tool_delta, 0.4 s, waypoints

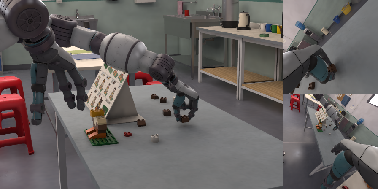R -195 260 1013, 1 100 0, 43 0 90, 119, tips 21 -14 152, 30 130 154, 6 130 155. L 162 517 1853, -10 96 24, -92 0 -40, 12, tips 21 -36 153, 23 -82 154, 9 -54 88. Base. Camera 554, 0 22 98, 100 2 0

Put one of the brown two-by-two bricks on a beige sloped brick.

R500500500t500500500i500500500m500500500 L475574457501500503488t502479494i503522493m500500495 B500500500
